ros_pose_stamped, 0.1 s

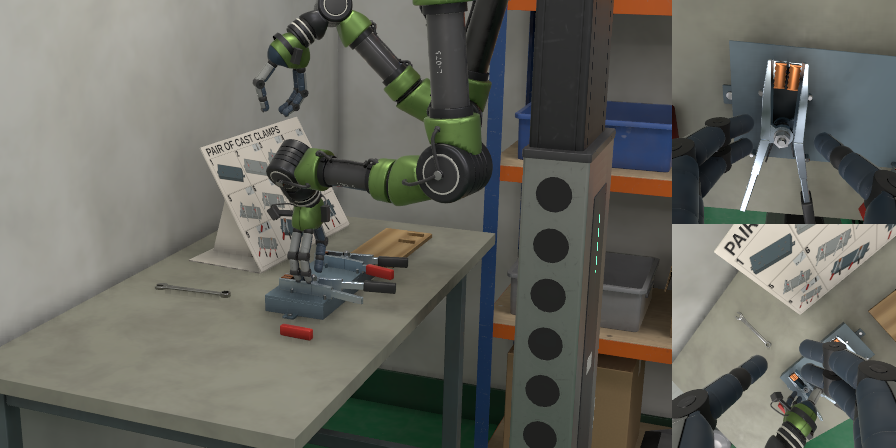R 507 -57 1168, 24 9 -97, -62 -75 -23, 27, tips 0 -23 146, 12 22 146, -12 21 146. L 355 101 877, -4 2 -100, 0 -100 -2, 51, tips 0 35 145, 12 -33 146, -12 -34 147. Base. Camera -480 1904 1549, 38 -88 -28, -92 -40 0
right_pose: {position: {x: 0.5074, y: -0.0570, z: 1.1677}, orientation: {x: -0.931, y: 0.342, z: -0.099, w: 0.085}}
right_gripper: {position: 0.0274}
right_thumb: {thumb_x: 0.0000, thumb_y: -0.0230, thumb_z: 0.1456}
right_index: {index_x: 0.0115, index_y: 0.0215, index_z: 0.1464}
right_middle: {middle_x: -0.0115, middle_y: 0.0215, middle_z: 0.1462}
left_pose: {position: {x: 0.3555, y: 0.1008, z: 0.8773}, orientation: {x: -1.000, y: -0.003, z: 0.021, w: 0.012}}
left_gripper: {position: 0.0514}
left_thumb: {thumb_x: 0.0000, thumb_y: 0.0347, thumb_z: 0.1450}
left_index: {index_x: 0.0115, index_y: -0.0335, index_z: 0.1463}
left_middle: {middle_x: -0.0115, middle_y: -0.0341, middle_z: 0.1468}
base: {forward: 0.0000, left: 0.0000, turn_left: 0.000}

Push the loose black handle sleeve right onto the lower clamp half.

right_pose: {position: {x: 0.5072, y: -0.0570, z: 1.1678}, orientation: {x: -0.931, y: 0.342, z: -0.099, w: 0.085}}
right_gripper: {position: 0.0273}
right_thumb: {thumb_x: 0.0000, thumb_y: -0.0229, thumb_z: 0.1456}
right_index: {index_x: 0.0115, index_y: 0.0214, index_z: 0.1463}
right_middle: {middle_x: -0.0115, middle_y: 0.0207, middle_z: 0.1462}
left_pose: {position: {x: 0.3373, y: 0.0947, z: 0.8957}, orientation: {x: -1.000, y: -0.020, z: 0.020, w: 0.007}}
left_gripper: {position: 0.0412}
left_thumb: {thumb_x: 0.0000, thumb_y: 0.0267, thumb_z: 0.1451}
left_index: {index_x: 0.0115, index_y: -0.0255, index_z: 0.1463}
left_middle: {middle_x: -0.0115, middle_y: -0.0251, middle_z: 0.1468}
base: {forward: 0.0000, left: -0.0001, turn_left: 0.000}
